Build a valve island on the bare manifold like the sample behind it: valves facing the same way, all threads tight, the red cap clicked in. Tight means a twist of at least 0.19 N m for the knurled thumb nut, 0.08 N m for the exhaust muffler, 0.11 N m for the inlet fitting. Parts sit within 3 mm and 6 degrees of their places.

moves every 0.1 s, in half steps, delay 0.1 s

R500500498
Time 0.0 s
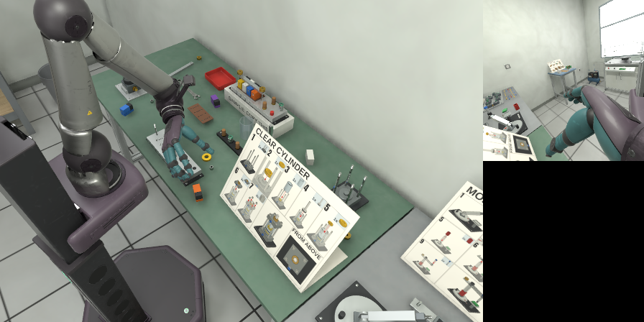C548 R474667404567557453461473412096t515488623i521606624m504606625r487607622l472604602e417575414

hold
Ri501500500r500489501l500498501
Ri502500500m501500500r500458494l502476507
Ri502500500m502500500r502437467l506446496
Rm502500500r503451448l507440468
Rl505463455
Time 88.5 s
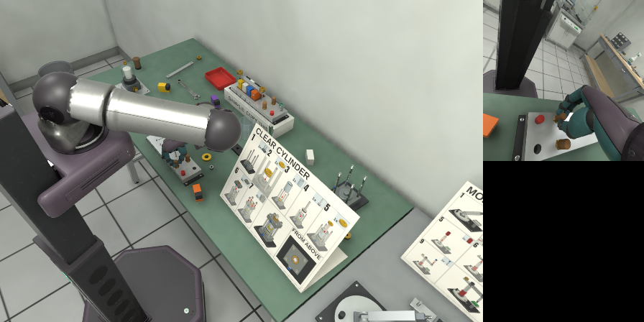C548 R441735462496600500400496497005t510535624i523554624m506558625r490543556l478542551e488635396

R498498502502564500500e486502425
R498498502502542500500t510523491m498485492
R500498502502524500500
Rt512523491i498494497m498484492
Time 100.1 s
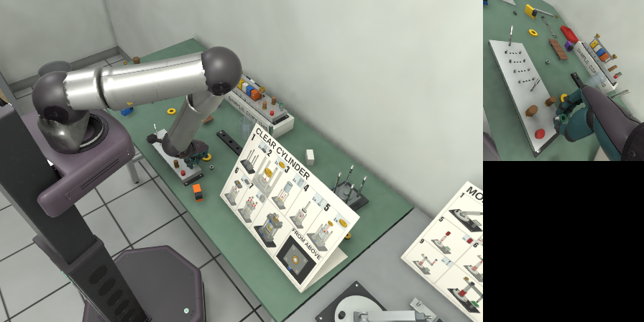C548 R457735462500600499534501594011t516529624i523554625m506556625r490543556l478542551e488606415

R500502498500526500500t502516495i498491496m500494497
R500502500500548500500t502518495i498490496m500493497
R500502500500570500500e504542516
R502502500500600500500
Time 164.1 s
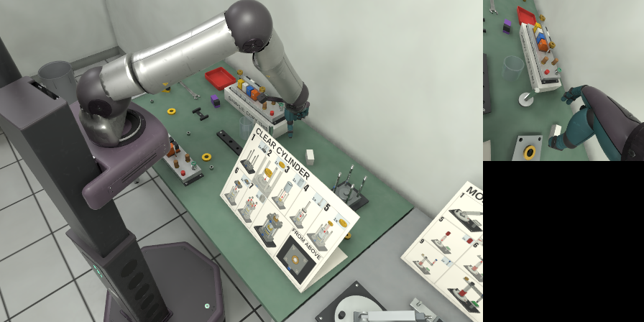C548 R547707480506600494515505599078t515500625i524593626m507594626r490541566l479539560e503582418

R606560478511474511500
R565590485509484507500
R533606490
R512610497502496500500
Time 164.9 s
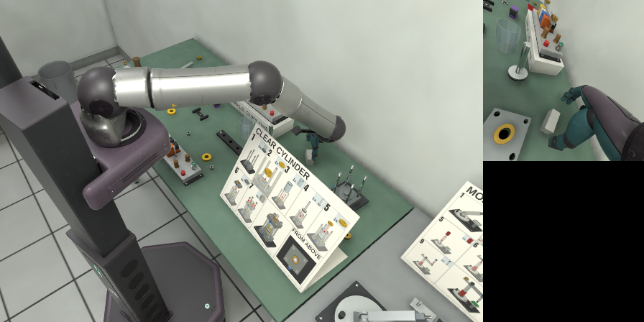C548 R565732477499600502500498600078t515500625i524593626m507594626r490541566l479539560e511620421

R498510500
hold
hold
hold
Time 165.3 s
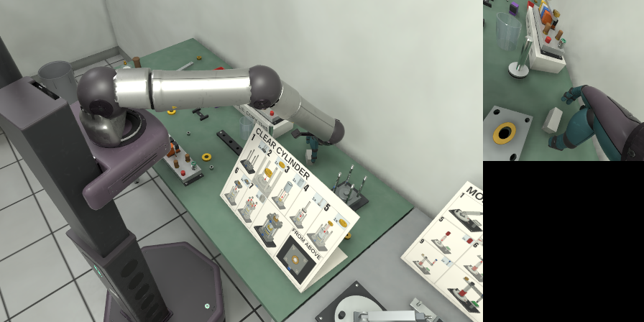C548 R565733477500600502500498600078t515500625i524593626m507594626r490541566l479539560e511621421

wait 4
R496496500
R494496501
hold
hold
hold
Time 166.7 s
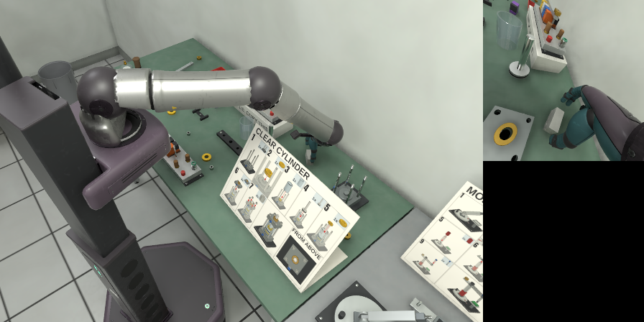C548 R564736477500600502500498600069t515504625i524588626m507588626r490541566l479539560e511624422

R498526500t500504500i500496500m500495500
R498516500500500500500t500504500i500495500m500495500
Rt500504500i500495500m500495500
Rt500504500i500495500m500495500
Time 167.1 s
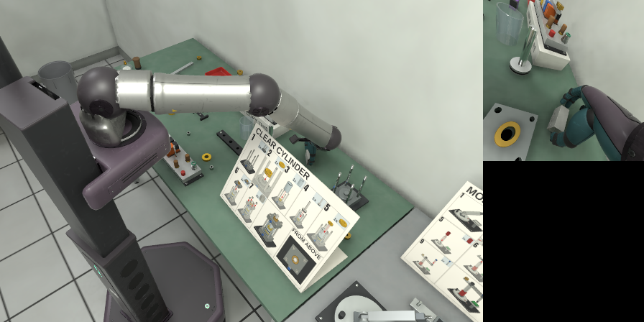C548 R564740478500600502501498600058t515509625i524583626m507582626r490541566l479539560e510628422

Rt500504500i500495500m500494500
Rt500504500i500495500m500494500
R498498498t500504500i500495500m500494500
Rt500499500i500495500m500500499
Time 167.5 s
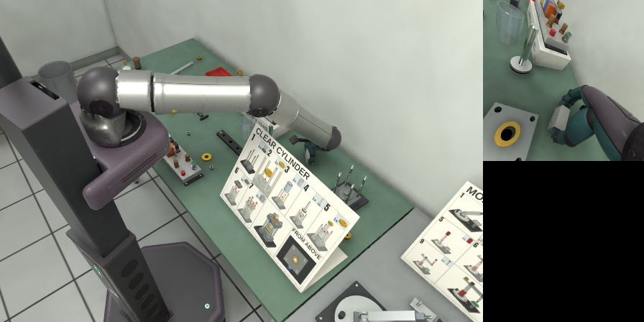C548 R564740478500600502501498600048t515513625i524576626m507575626r490541566l479539560e510628422

Ri500498500
Rt500508499i500497499m500495498l500500499
Rt501518498i499494499m500491498r500500497l500500497
Rt502523496i499491498m499489497
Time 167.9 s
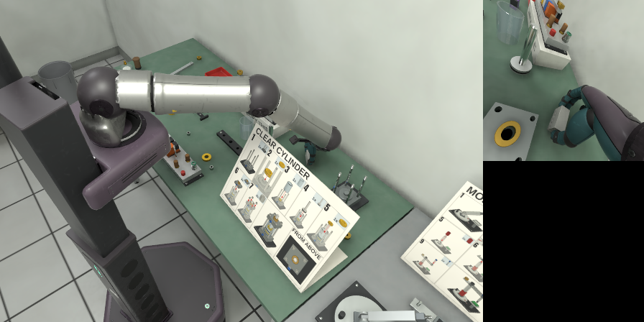C548 R564740478500600502501498600047t515512624i524574625m507575625r490541566l479539560e510628422

R498496500m499490498r500500497l501500497
R498488500i499490498m499488497r500500497l501501498
R498474500l501501498
R498442498t501521496r500500497l500500498
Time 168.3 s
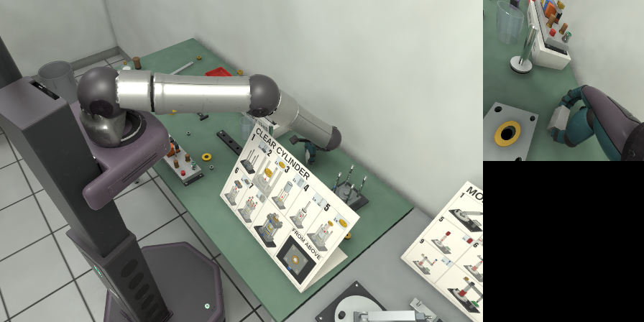C548 R564740478500600502501498600044t516514624i524574625m506574625r490541562l479540556e510628422

R496408498500502500500
R490382499500508500500t500521496m500489497r500501497l500500498
R476374503500516500500
R450390505500540500500e483354474
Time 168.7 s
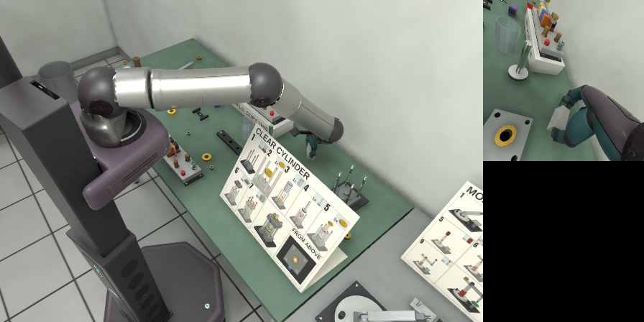C548 R564729478500600502502498600044t516514624i523574625m506574625r491541559l479540554e511616420

R421414511500562502500r499501498l500501498e476362462
R399448511500580502500e478398442
R384474507498590504500
R376492505496594504500e497518380
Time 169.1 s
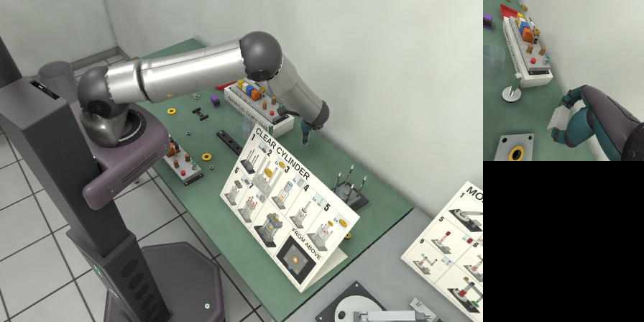C548 R555714479500600503528497596044t515514624i523574625m506574625r490542556l479541551e508595414

R370496506494598505500e503548399
R370492510496604502500e508558447
R365490515498612500500e513562509
R357492518498620498500e519572560
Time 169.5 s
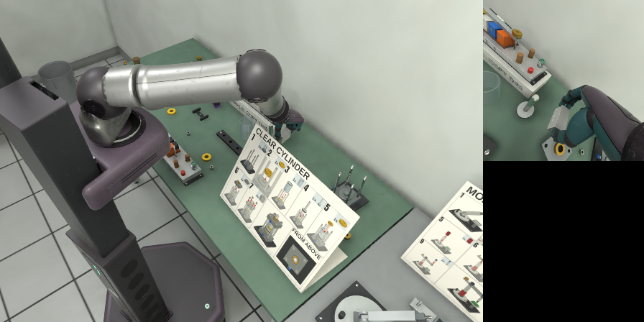C548 R533714481498600501577501564044t515514624i523574625m506574625r490542556l478541551e509601398

R349494516498626498500e521580598
R345496515496628498500e516596627
R342496511496630498500
R340500511494630501500
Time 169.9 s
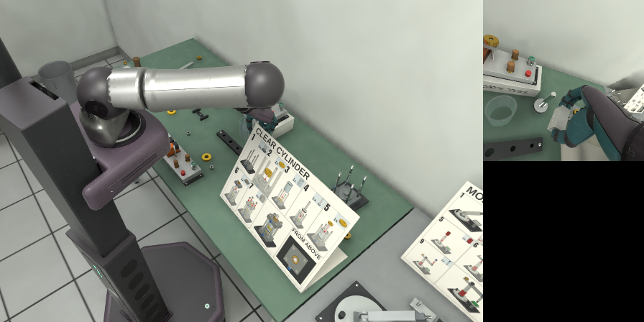C548 R511713484499600502600501502044t515514624i523574625m506574625r490542556l478541551e511614414

R338500512494630501500e476580664
R339502514494630501500e462540671
R339500514492630501500e454500666
R341500515494630501500e446480653
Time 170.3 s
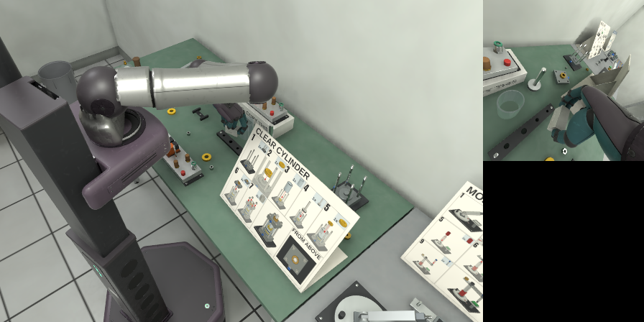C548 R487713486499600502578502438044t515514624i523574625m506574625r490542556l478541551e507623438

R341498515494632501500e452496616
R341498515494632501500
R341498517496632500500
R343500517496632502500
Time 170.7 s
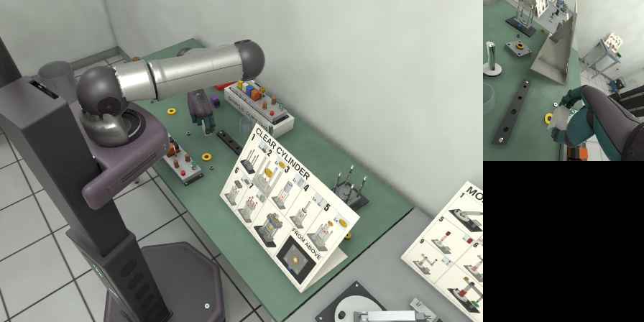C548 R462713488500600500520500402044t515514624i523574625m506574625r490542556l478541551e501625453

R343502517496632502500e490562503
R347502517496630502500e497562488
R361504515496618502500e500556482
R381510513496602502500e500546482
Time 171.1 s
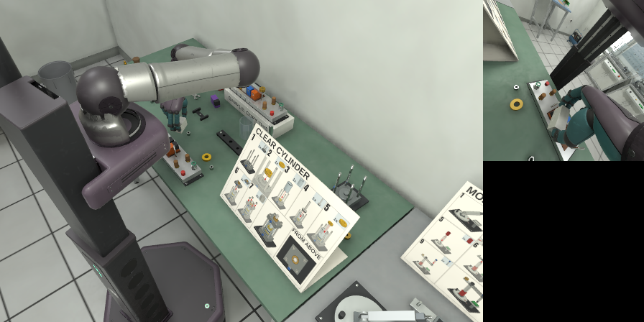C548 R442713491500600500461500408044t515514624i523574625m506574625r490542556l478541551e500631453

R415532509498574502500e498544484
R444556504498548502500e493546491
R472578503e488550497
R488584501500512500500e486548500
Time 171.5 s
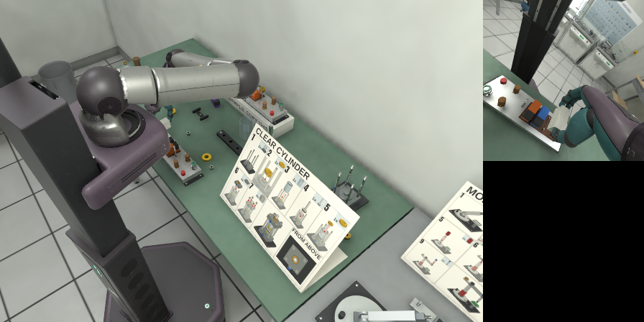C548 R426718492499600498424498435044t515514624i523574625m506574625r490542556l478541551e499640451

R494572499
R498550498
R500528498
hold
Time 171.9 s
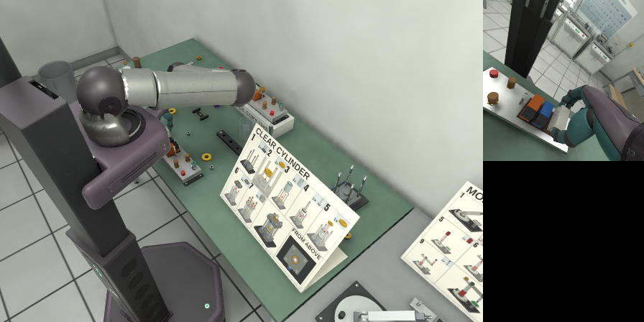C548 R425728493499600498422498438044t515514624i523574625m506574625r490542556l478541551e497645451

R500504498
hold
hold
Rt500521496m500488496r500501500l500501500
hold
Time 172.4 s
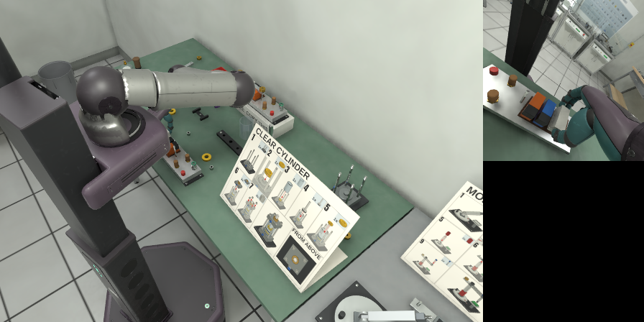C548 R425730493499600498422498438044t515514624i523574625m506574625r490542556l478541551e497646451

hold
hold
hold
R502500498
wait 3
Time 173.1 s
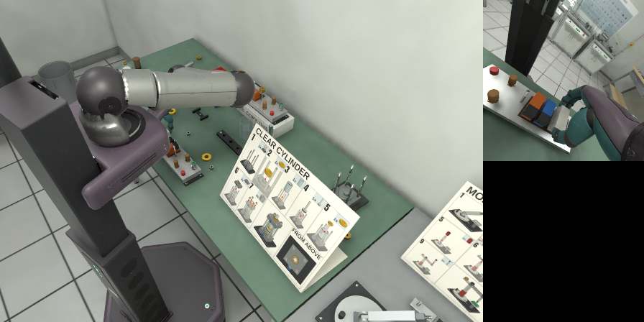C548 R425730493499600498422498438044t515514624i524574625m507574625r490543556l478542551e497646451

R500498496
R499500494502502500500
R499500492502502502500
R501502492
hold
R499504494
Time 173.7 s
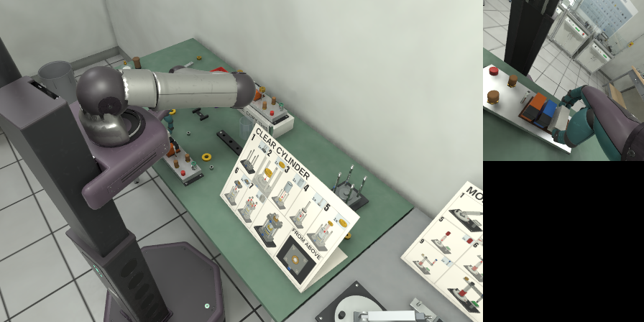C548 R425730492498600499421498438044t515514624i524574625m507574625r490543556l478542551e498646450

R500506496
R500508498
R500508498
R500508498t502521497
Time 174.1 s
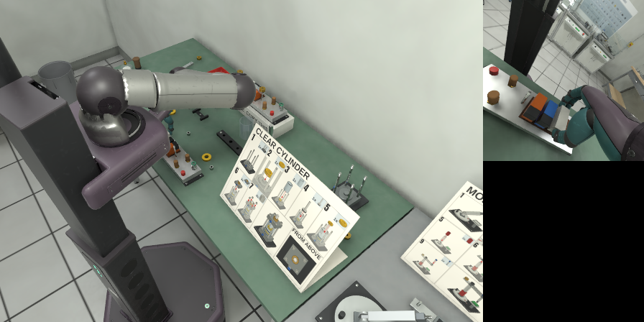C548 R425731492498600499421498439044t515514624i524574625m507574625r490543556l478542551e498646450

R500508498
R500508498
R500510498
R500508498
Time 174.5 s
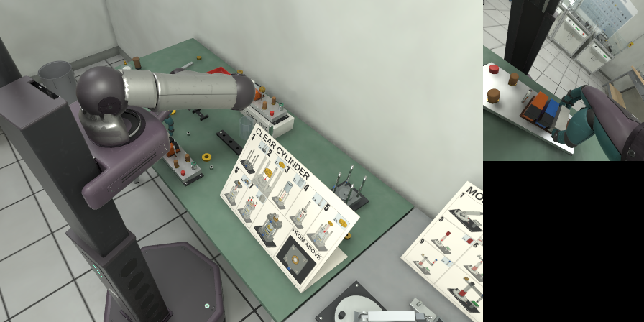C548 R425732492498600499421498438044t515514624i524574625m507573625r490543556l478542551e497647450

R500506498
hold
hold
hold
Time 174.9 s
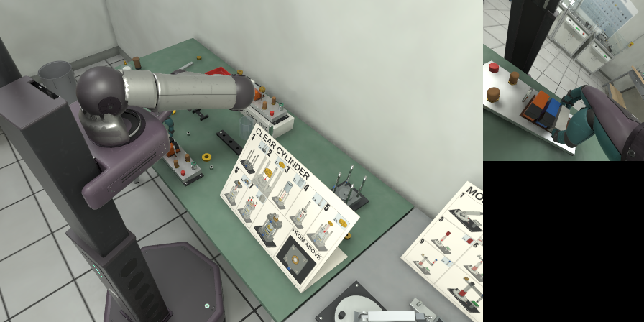C548 R425733492498600499421498438045t515513624i524574625m507574625r490543556l478542551e497648450

hold
Rt501511499i500496499m500494498
R500498498t500499500i500499500m500499500
R500496498t500498500i500502500m500502500
R500494498t500496500i500504500m500504500
R500486498t500491500i500513500m500513500r500499502l500499501
R500474498t500487500i500518500m500518500r500497503l501498505
R500448500502494500500t500491500i500514500r500498506l500499503
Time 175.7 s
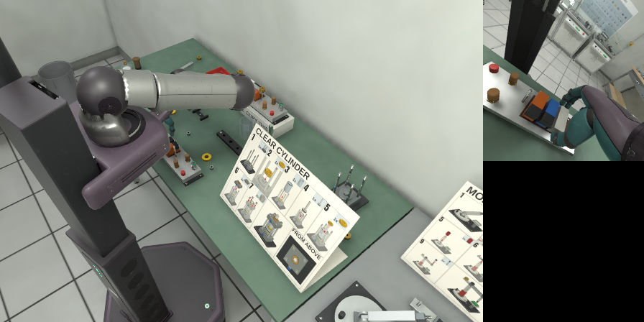C548 R425732492498600499421498438068t515503624i524587625m507587625r490541558l478541553e497647450

R499428506502482500500t500497500i500506500l501498503
R496426521506460499500r500500503l501498503
R494440535508436499500r500500502e468462574
R491464549510410497500r500500502l500500502e443468601
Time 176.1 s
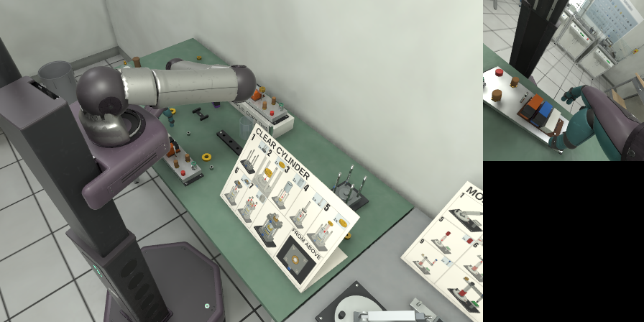C548 R425723493498600501429499430078t515500624i524593625m507594625r490540563l479539557e498642452

R488480560511392495500r500500502l500500502e422468617
R487492566513380493500r500500502e409464621
R485496568515374488500r500500502l500500501e402462613
R485498568515372486500
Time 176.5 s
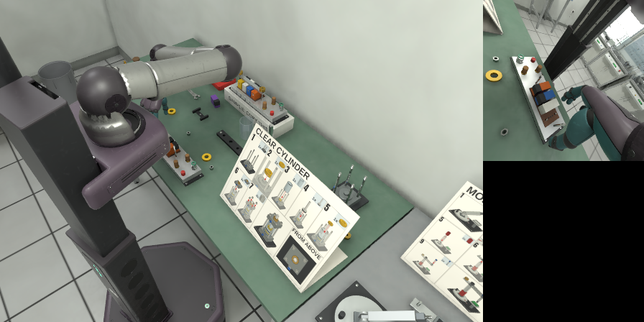C548 R423720504498600507486507401078t515500624i524593625m507594625r490540566l478538559e484635473

R485498568514372484500
R487498570514374482500
R487498570514374480500
R487496570514374476500
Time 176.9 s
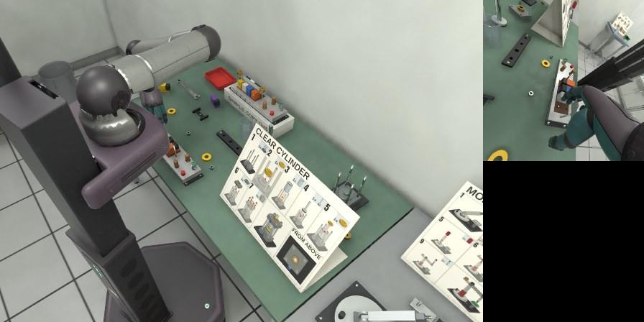C548 R421720516499599514552513415078t515500624i524593625m507594625r490540566l478538559e470628486

R487496568513374474500e424452544
R487496568513374472500
R487498568513374470500
R487498570513374468500
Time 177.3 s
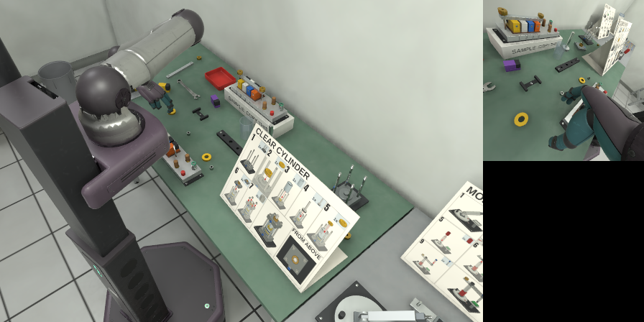C548 R419720525501598520591508460078t515500624i524593625m507594625r490540566l478538559e461622491

R487498570512376466500e456456517
R487498568512376464500
R487500566512376462500
R489500566512378460500
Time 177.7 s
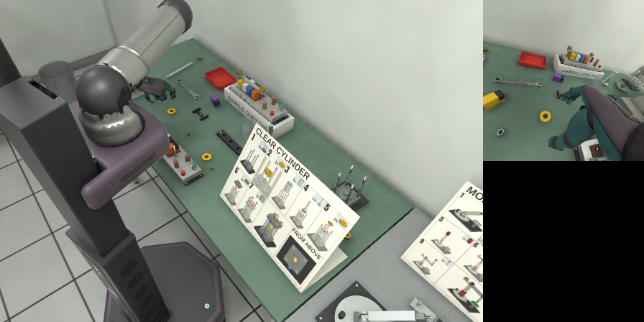C548 R418719537502596527596491525078t515500624i524593625m507594625r490540566l478538559e453615494

R487500566512378459500
R487500564511380457500e482464502
R487500564511380455500e490468499
R489502564509380451500e498470496
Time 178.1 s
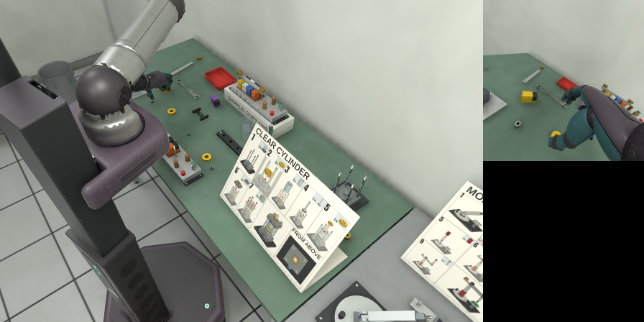C548 R415719550504593536551467580078t515500624i524593625m507594625r490540566l478538559e448607495

R491502563508380449500e500476496
R491502563508382447500
R491502563508384445500
R493502563508384443500
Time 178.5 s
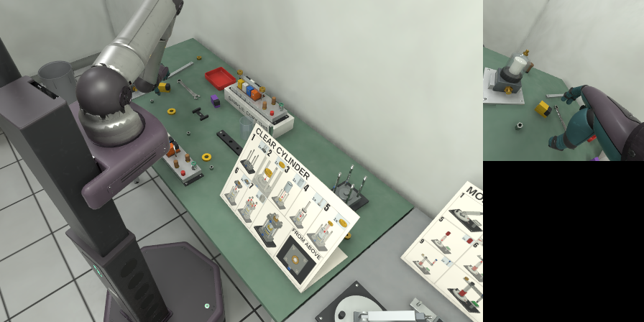C548 R413719562504590543484458589078t515500624i524593625m507594625r490540566l478538559e447603495

R493504561508386441500
R499504561508392441500e504506500
R502508558507398439500e465506510
R502520556505404439500e438520519
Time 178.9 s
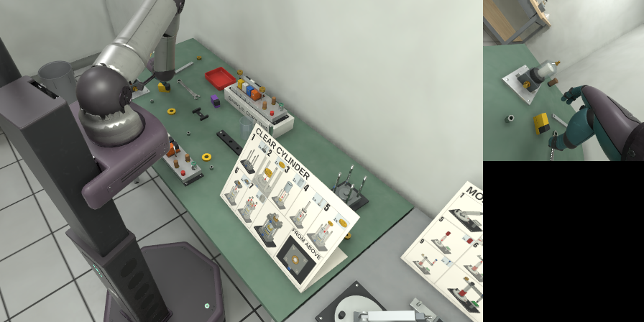C548 R411719572504586551426468559078t515500624i524593625m507594625r490540566l478539559e447603495

R500536554503408439500e418544525
R499554544503424449500e420566523
R499564532502442460500e435578517
R500562516501462474500e455574511
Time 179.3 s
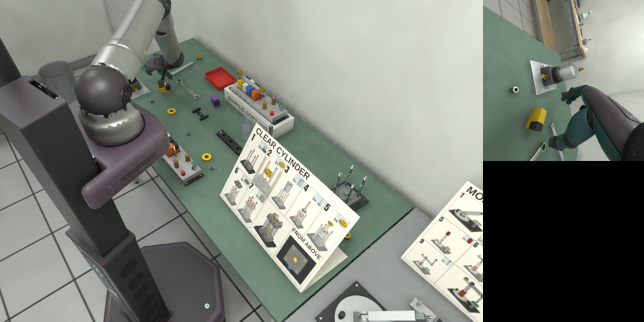C548 R410726581505584555403492521078t515500624i524593625m507594625r490540566l478538559e435611498

R501546508
R500526502
hold
hold
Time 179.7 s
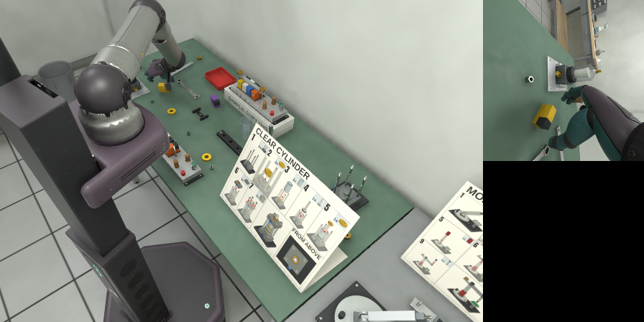C548 R410732582505583555401499512078t515500624i524593625m507594625r490540566l478539559e432618499

hold
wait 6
R502496496
hold
hold
